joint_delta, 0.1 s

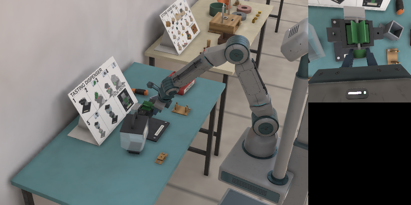R joints -23 20 -5 116 -38 28 -139, 571 101 896, 44 -19 -88, 11 -96 26, 32. Torso joints 419. Base. Camera -285 1510 2092, 43 -70 -57, -85 -53 0

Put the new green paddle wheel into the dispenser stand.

R498502498502496496505468 B500500500
